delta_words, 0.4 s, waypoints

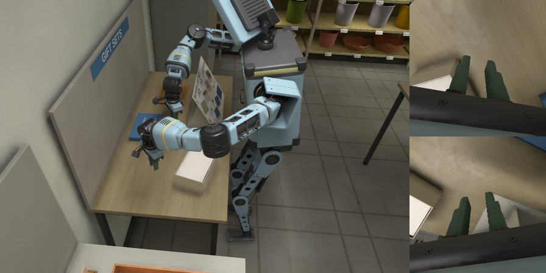R -137 984 1208, 0 100 0, -50 0 87, 24. L -204 1005 919, 0 100 0, -61 0 79, 24. Base. Camera 1162, 1 67 74, 100 -2 0

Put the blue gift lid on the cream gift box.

R left 10 down 4 away 16 cw 2 close 24 L left 6 down 2 away 15 ccw 7 close 24 B500500500
